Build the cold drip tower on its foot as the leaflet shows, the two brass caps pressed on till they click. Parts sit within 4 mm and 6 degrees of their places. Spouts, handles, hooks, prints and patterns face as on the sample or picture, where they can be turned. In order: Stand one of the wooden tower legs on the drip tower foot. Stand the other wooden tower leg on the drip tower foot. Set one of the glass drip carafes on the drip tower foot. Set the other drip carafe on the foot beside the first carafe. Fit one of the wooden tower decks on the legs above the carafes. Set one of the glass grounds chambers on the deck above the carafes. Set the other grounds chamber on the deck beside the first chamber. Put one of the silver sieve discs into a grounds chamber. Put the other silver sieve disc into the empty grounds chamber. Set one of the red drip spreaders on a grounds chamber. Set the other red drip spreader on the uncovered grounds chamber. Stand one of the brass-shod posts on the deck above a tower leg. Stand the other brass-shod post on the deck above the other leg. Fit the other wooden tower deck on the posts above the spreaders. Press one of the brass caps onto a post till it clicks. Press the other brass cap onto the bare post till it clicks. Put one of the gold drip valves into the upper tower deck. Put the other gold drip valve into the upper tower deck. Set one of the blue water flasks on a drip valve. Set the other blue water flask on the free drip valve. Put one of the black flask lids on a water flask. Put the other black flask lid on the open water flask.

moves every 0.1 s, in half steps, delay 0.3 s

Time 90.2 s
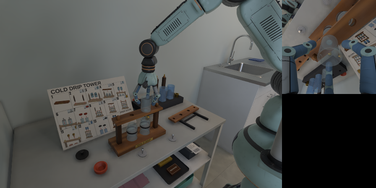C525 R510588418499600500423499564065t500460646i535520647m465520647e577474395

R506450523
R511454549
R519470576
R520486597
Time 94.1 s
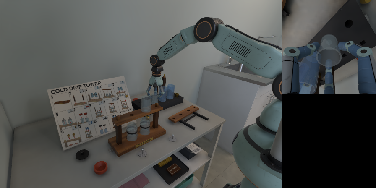C525 R528616489500600501423499564046t500469646i527515646m472516646e577508434

R484430473i488493496m513490495
R471430455
R460432437
R450440425
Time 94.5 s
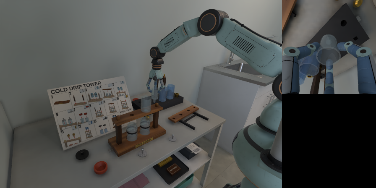C525 R527603487499600501423499564045t500469646i525514646m473517647e579500431

R446450421i488494496m512488495
R444460416
R443464415
R442470414
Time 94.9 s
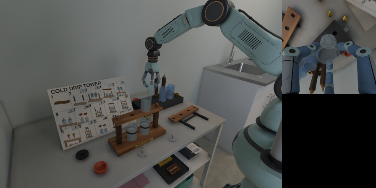C525 R518589473500600501423499564045t500469646i525514646m473517647e578491422

R443472412
R446476412
R449478412
R451476406
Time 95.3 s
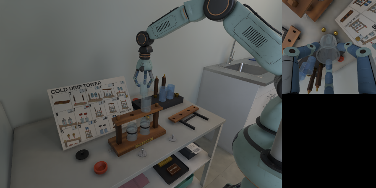C525 R505582455500600501423499564045t500468646i524514646m472516647e574486412

R457474403
R468476400i490494496m513488494
R478480401
R491488405
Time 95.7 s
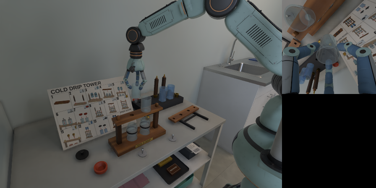C525 R494577434500600501423499564045t500468646i524514646m472516647e570484403

R502500416
R507510440
R508514463
R504510484
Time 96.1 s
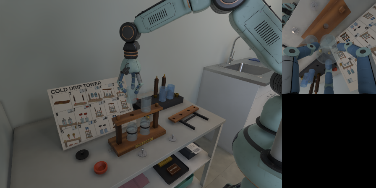C525 R491574413500600501423499564045t500468646i524514646m472516647e569480393

hold
R500500500i491494497
hold
hold
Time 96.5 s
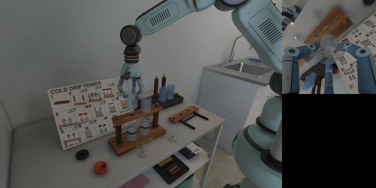C525 R492576406500600500423500564045t500468646i524514646m471516647e570478389

R499494499497500500500
R497490497
R497490497499500499500
R497490497499500499500
Ri492494497
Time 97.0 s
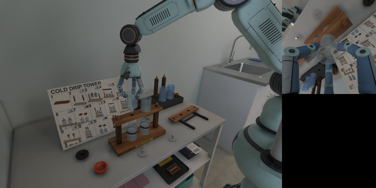C525 R492575406500600499423500564046t500468646i524514646m472516647e570478389

hold
hold
R500502500
R500506500
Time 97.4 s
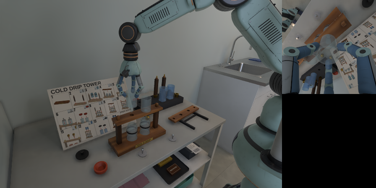C525 R491574406500600498423501564046t500468646i525514646m472516647e570478389

R500510500i493495498m513487494
R500512500
R500512500
R500512500
R500510500
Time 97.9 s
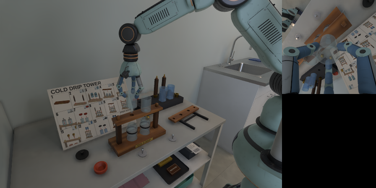C525 R491575406500600498423501564046t500468646i525514646m472516647e569479389

R500510500
R500510500
R500510500
R500510500
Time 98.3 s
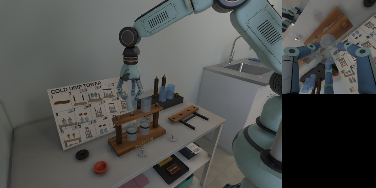C525 R491578406500600498423501564046t500468646i525514646m472516647e569480389

R500512500
R503512500
R503510500
R500510500
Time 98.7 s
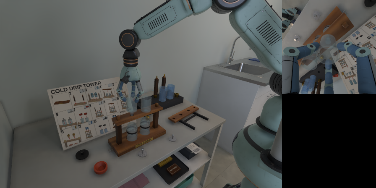C525 R491580406500600498423501564046t500468646i525514646m472516647e568481390

R500512500
R500512500
R500510500
R501510499499500501500
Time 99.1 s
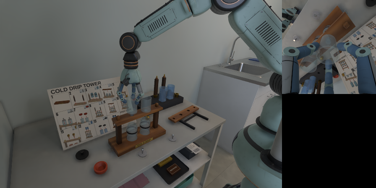C525 R491582406500600499423501564046t500468646i525514646m472516647e567481390

R501512499
R500510500
R500510500i494495498
hold
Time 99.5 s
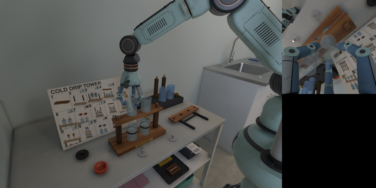C525 R492585406500600498423501564046t500468646i525514646m472516647e567482390

R500502500
hold
hold
R500498500t500509498i496497499m509491496
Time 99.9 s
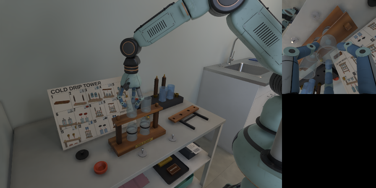C525 R491587406500600498423501564046t500468646i525514646m472515646e566482390

Rt500503499i499499499m503497499
R500498500t500499500i501501500m499501500
Rt500497500i503502500m497502500
Rt500495500i506503500m495502500
Rt500491500i509505500m493504500
Rt500495500m495503500
Rm498502500
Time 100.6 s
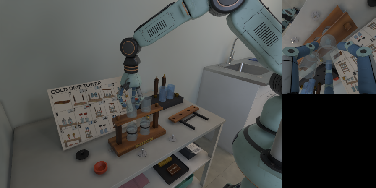C525 R491587406500600498423501564051t500465647i527515647m470517647e566482390

R500494500
R500482500i500501500
R501466499
R503454500
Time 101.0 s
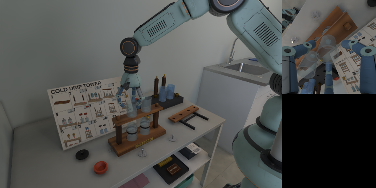C525 R491586406500600498423501564065t500459647i535520647m465520647e566482390

R514452500t500511500i491495500m509495500
R535460501499502499500t500512500i490494500m510494500
R561472500500504497500t500512500i490494500m510494500
R583488500500504497500t500511500i490494500m511494500
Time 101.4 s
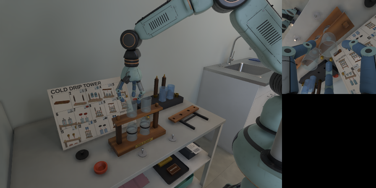C525 R492579406499600498423501564065t500460647i535520647m465520647e569480390

R595506499500504497500t500504499i496498499m504498499
R595528502500504497500t500503500i497498500m503498500
R589550505500504497500t500503499i497498499m503498499
R578566508500504497500t500507498i492495497m508495497
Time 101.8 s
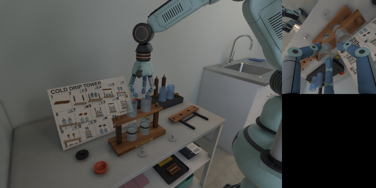C525 R507574406500600498425502566036t500475647i523513647m477513647e579471389

R565576510500504497500t500501500i499499500m501499500
R560586510500504494500t500504499i495497498m505497498
R555590512501504496500t500499501i501501501m499501501
R551590513500504497500t500504498i495497498m505497498
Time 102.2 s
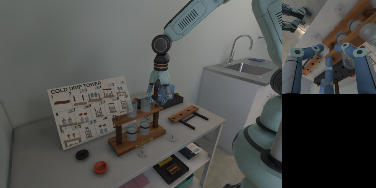C525 R525585407502600498427503568024t500480645i518510645m482510645e587466389

R548588513500504497500t500497501i502502502m498502502
R548592513500506497500
R543588510
R536582509501504499500t500499501
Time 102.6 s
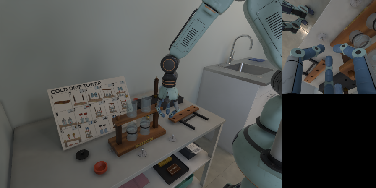C525 R537605410504600498429505570020t500481645i516509645m484509645e582470394

R524568507501504499500i501500500m499500500
R516550504
R507530501
R503512500
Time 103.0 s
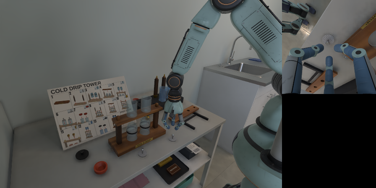C525 R545624412506600498432506573027t500478647i518511647m482511647e574480401

hold
hold
R500512500500502500500t500505500i496498500m504497500
R500526500
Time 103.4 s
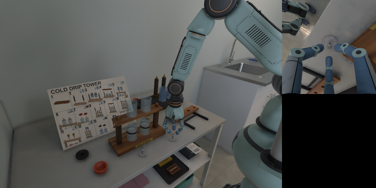C525 R547629412506600498432506573027t500478647i519511647m481511647e570485404

R500530500t500506500i496498500m504498500
R500526500t500506500i496497500m505498500
R500514500t500505500i496497500m505498500
R500504500t500505500i496497500m504497500
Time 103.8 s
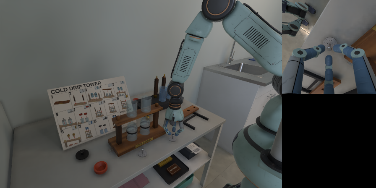C525 R547633412506600498433506574020t500482647i516509647m484509647e569487405

Rt500506500i495498500m505497500
Rt500502500i499500500m501499500
Rt500503498i495497497m505497497
Rt500506496i491494494m509495494
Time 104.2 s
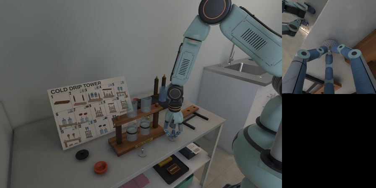C525 R547636412506600498433506574010t500488647i512507647m488507647e567490406

R500498500t500509495i488493493m512493493
R500484500m511494494
R499468499
R494444500
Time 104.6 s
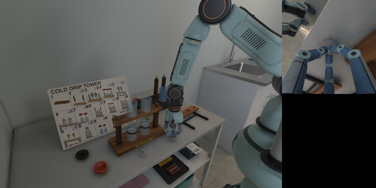C525 R547636412506600498433506574008t500489647i511506646m490506646e567490406

R490420502i489494494
R484404502
R479398502
R475396503
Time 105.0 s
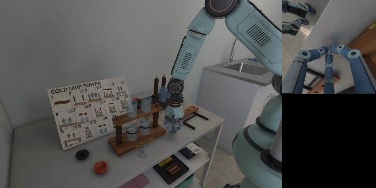C525 R546626412506600498433505574007t500489646i511506646m490506646e571484404

R472394503
R468396505
R463400506
R456402508
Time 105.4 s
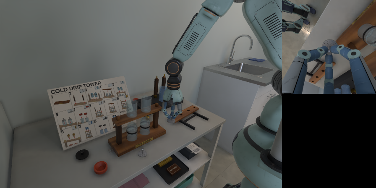C525 R541604413506600498433505574007t500489646i511506646m490506646e582471397

R448408508
R434422511
R420438514
R418466516
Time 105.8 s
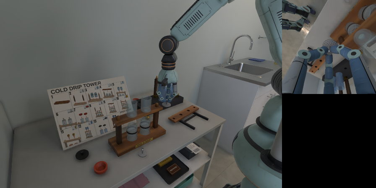C525 R533582414506600498433506574007t500489646i511506646m490506646e591464392

R425488514
R442504511
R463512506
R480510503
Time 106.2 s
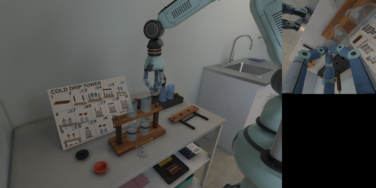C525 R516570417506600498433506574007t500489646i511506646m490506646e586467392

hold
hold
Rm511495494
R501502501
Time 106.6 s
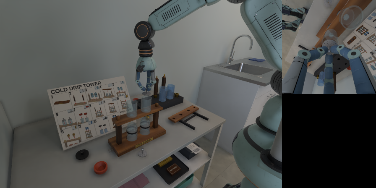C525 R509572418506600497433506574007t500489646i511506646m490506646e579472394

R501510499
R501520499
R501524499499500501500
R501522499
R500524500
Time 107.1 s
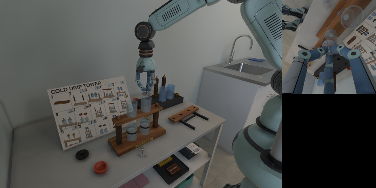C525 R509573418506600498433506574007t500490646i511506646m490506646e579472394

R500524500
R499522501
R499518501
R501510501
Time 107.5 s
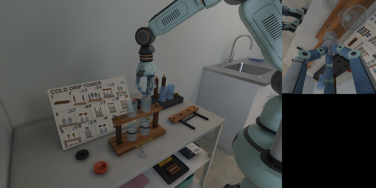C525 R510578418505600497433506574007t500490646i511506646m490506646e578473395

hold
R500500500
hold
Rt500506497i492496496m508496496
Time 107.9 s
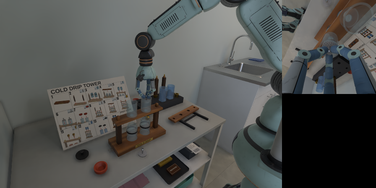C525 R510582418506600497433506574007t500490646i511506646m490506646e576475395

R500498500t500502499i497499499m503499499
R500496500t500499500i501501500m499501500
Rt500497500i503501500m497502500
Rt500495500i504502500m496502500
Rt500492500i505503500m494503500
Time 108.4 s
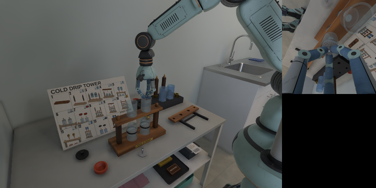C525 R510582418505600497433506574008t500489647i512507647m489507647e576475395

Rt500494500i503502500m496502500
Rt500497500i501501500
hold
R500498500
